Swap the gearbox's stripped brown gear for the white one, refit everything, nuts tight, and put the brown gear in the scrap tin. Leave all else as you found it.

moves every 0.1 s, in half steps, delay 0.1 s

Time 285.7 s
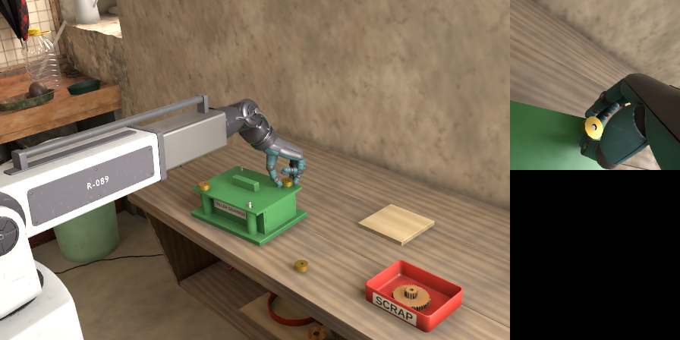C525 R505662578500600500592500539023t515529621i524566623m507567623r491531578l482532569e468609543

R501500498500544500500i497483495m499482493r500499496l502499496
R501500498500550500500t507533484m499482492r500499496l502500496
R501500498500552500500t509533484i497483495r500499496l501499496
R503500497499554502500t511532484m499481492r500499496l501499496
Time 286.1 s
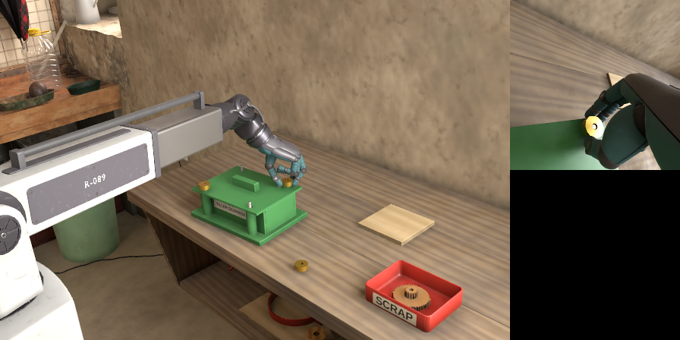C525 R505662578500600501600500507019t509531620i524564622m506567623r492530573l484531564e465609550

R503500497499554502500t514532484r500499496l500499496
R501500498499544502500t516533484r500499496
R500500497499530502500t518533483m498480491r500499496
R501500496499522502500t519533483r500499496l501501498
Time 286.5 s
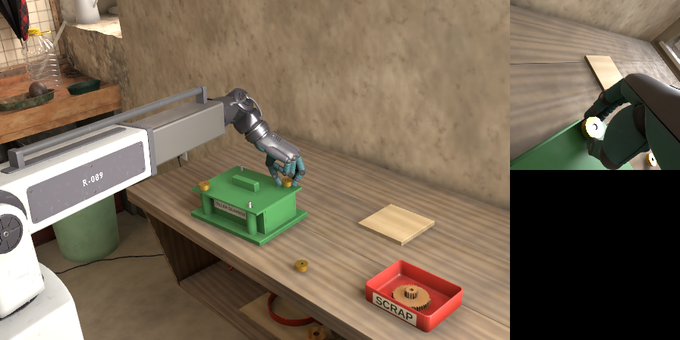C525 R506662578500600500596500473019t506531620i525562622m508568623r492529569l483530560e465609560

R501502493499520502500
R501502493499518502500i496487496m496478490r500500496
R501500493499520502500
R501498498500496500500
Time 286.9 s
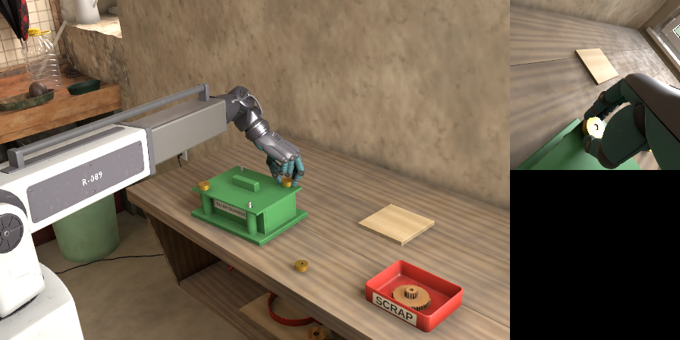C525 R506662579501600500592499460019t511531621i524562622m508569623r492528566l484531557e466609564

Rt515533483
hold
hold
hold
R499498492500482503500t509524489i498491497m500484493l500501500
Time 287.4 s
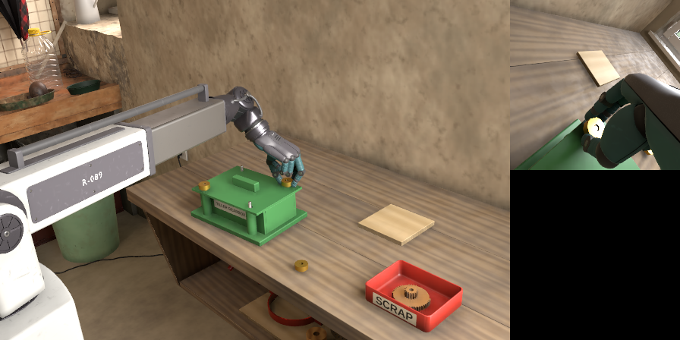C525 R506662579501600500593499464019t513531621i523562622m505569623r492528566l484531557e466609564

R501498490500462503500t503507498i499497500m500495499r500500499l500501500
R501498490499460502500t499500500i500499500m500501500r500500501l500500501
R501498493500466500500t497499500i500499500r500500501l500499501
R501500496500480500500i500500499m500502500
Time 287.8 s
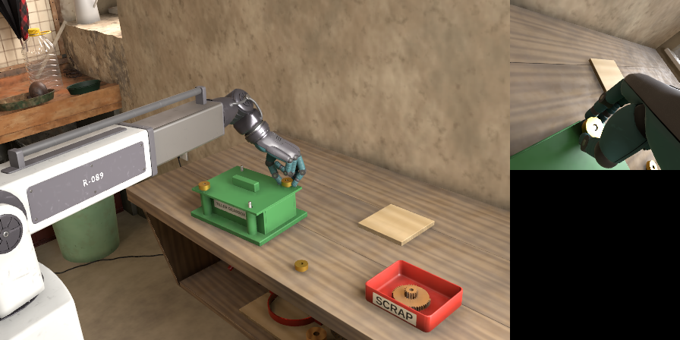C525 R506662578500600500599500485021t517530621i524564623m505568623r492528566l483531557e465609557

R501496496t497500499m500502500r500500499
R500478497t498498499i499502499m500504500
R499460502502498501500t499492499i499507500m500507500r500500503l500500503
R492460522502488501500t500489500i499512500m501509500l500501508
